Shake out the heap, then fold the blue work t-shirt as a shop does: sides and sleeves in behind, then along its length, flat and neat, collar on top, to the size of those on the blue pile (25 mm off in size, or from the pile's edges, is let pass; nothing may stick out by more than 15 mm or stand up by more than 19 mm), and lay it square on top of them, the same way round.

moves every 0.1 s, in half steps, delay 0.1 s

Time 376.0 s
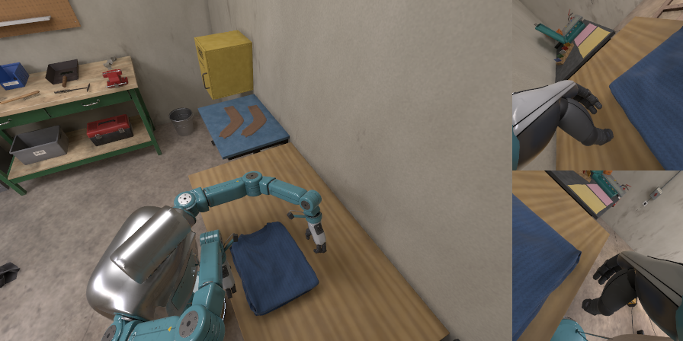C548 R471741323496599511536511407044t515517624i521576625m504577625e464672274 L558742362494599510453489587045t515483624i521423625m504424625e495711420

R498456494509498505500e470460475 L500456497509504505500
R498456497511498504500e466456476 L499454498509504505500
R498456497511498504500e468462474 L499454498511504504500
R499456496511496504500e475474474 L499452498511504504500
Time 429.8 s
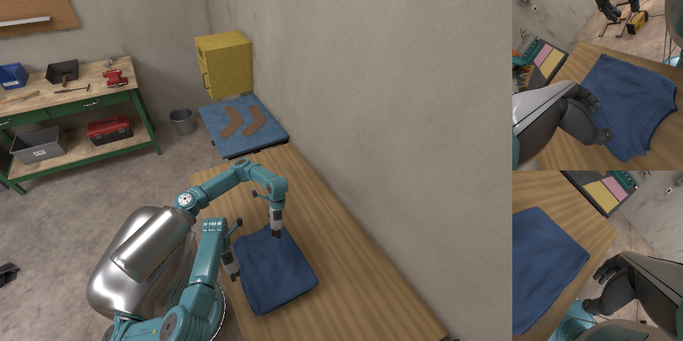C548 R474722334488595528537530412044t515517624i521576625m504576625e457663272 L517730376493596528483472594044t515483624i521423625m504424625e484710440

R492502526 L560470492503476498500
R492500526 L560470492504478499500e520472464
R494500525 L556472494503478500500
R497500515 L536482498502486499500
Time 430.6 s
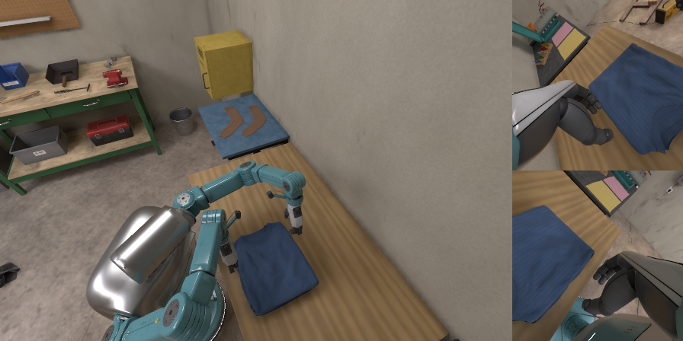C548 R473722341488595528538530412044t515517624i521576625m504576625e457663279 L533722375488595528463469588044t515483624i521423625m504424625e490703429

hold
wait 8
R501490492t500494500i500506500m500506500 L496490511t500506500i500494500m500494500
R504480482500498500500t500488500i500512500m500512500 L492480519499498498500t500512500i500489500m500488500
R505476476497496500500t500484500i500516500m500516500 L488476524t500516500i500484500m500484500
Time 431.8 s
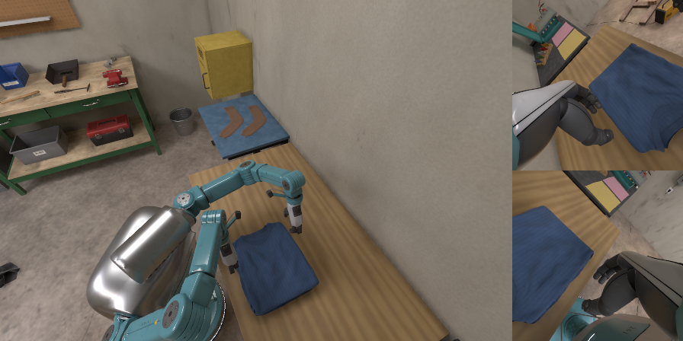C548 R473720339488595528538530413055t515512624i521582625m504582625e457662277 L532720377488595528462470588055t515488624i521418625m504418625e490702430

R505476476497496500500t500482500i500517500m500518500 L488476524497500500500t500518500i500483500m500482500
R506476478497496500500t500482499i500514500m500518500e488486481 L490476526497500500500t500518499i500484500m500482500
R507476477499496498500t500487498i500510500m500513500e479478483 L491476525497498500500t500513498i500488499m500487500
R505476476498496497500i500506500e473474485 L490476523
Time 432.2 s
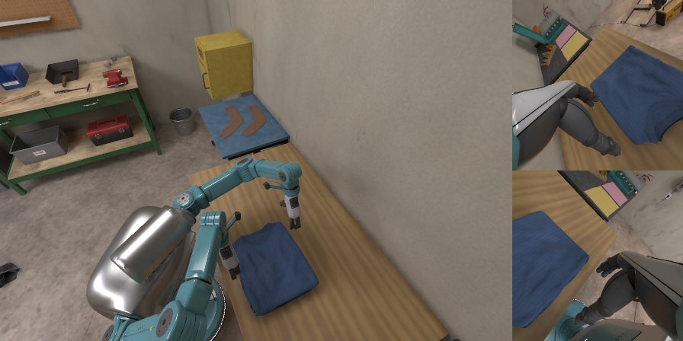C548 R474715334488596526541529413096t515490624i521601625m504604625e454659273 L530715382489596526462472588096t515510624i521396625m504396625e487701433

R505476476i500504499m500503500e478480484 L490476526497498500500
R506476478497498500500 L490476526m500499500
R506476478497496500500t500499500 L490476526e483486518
R506476478497496500500 L491476525499500498500e480480520
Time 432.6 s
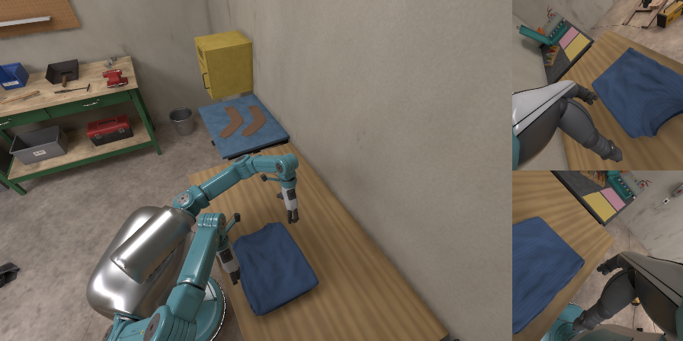C548 R475710329488596524543527414096t515488623i521602625m504606625e450656270 L528710387489596525461473588096t515512623i521394624m504394625e485699437

R505476476497496500500e492492483 L490476523497498500500e482484516
R505476476497496500500 L488476524497498500500
R505478476499496498500 L488476524
R507480477499496498500 L490480526499500498500e487488513
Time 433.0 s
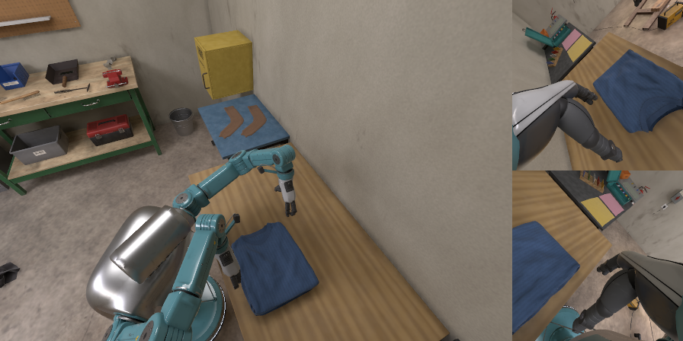C548 R476705324488597522546525415096t515487623i521602625m504606625e449655266 L525705392490597523460475588096t515512623i521394624m504394625e482696440

R507480480497498500500e495496491 L493480523e483484513
R503486488e495500494 L494486515e487486510
L496494505500498500500e497496502
R502498499
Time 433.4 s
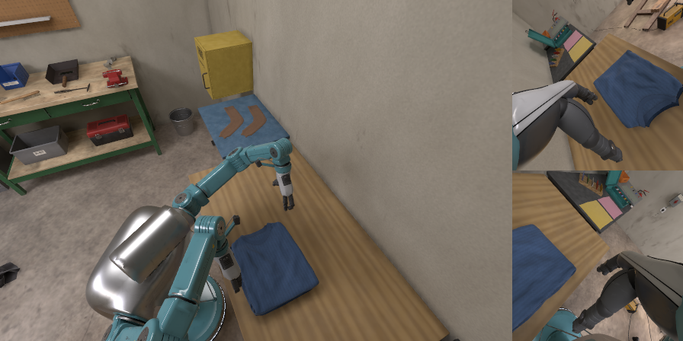C548 R477702321488597521547524415096t515487623i521602625m504606625e448654264 L524702396490597522460476588096t515512623i521394624m504394625e479694441

hold
L500500500
hold
R500502500
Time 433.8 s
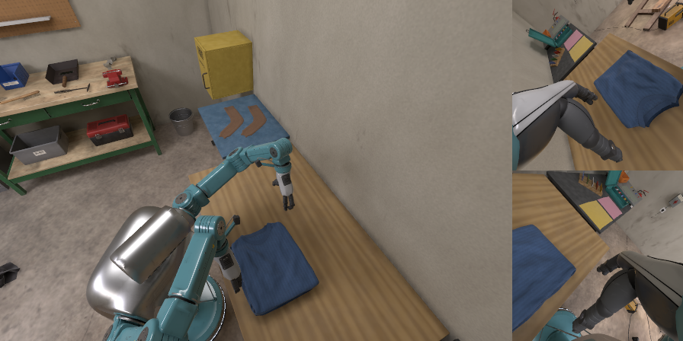C548 R477702321488597521547524415096t515487623i521602625m504606625e448654264 L524702395490597522459476588096t515512623i521394624m504394625e479694441

hold
hold
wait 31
Ri500503499
hold
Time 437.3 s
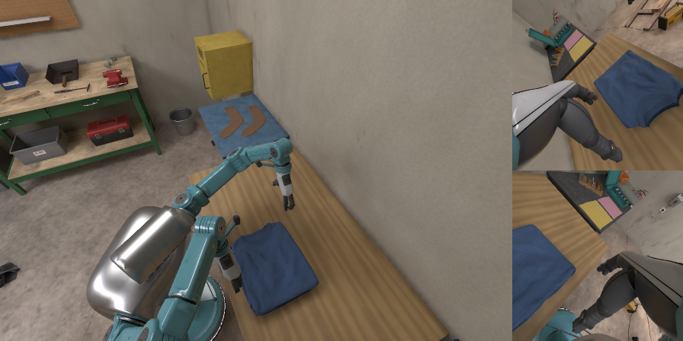C548 R477702321488597521547524415096t515487623i521603625m504606625e448654264 L524702395490597522459476588096t515512623i521394624m504394625e479694441

hold
hold
hold
hold
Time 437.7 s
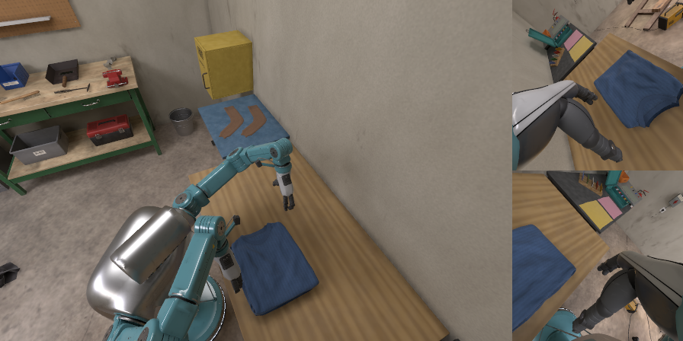C548 R477702321488597521547524415096t515487623i521605625m504606625e448654264 L524702395490597522459476588096t515512623i521394624m504394625e479694441

hold
hold
hold
hold
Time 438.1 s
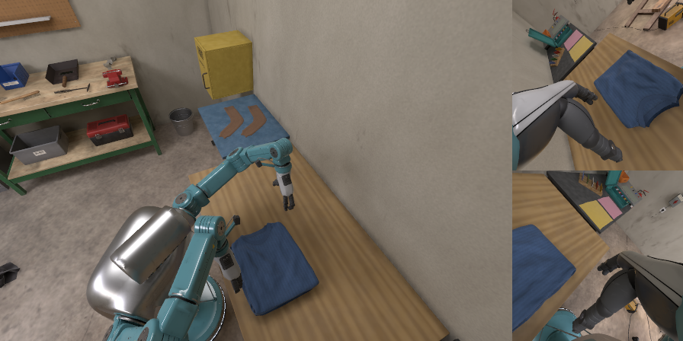C548 R477702321488597521547524415096t515487623i521605625m504606625e448654264 L524702395490597522459476588096t515512623i521394624m504394625e479694441

hold
hold
hold
hold
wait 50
done
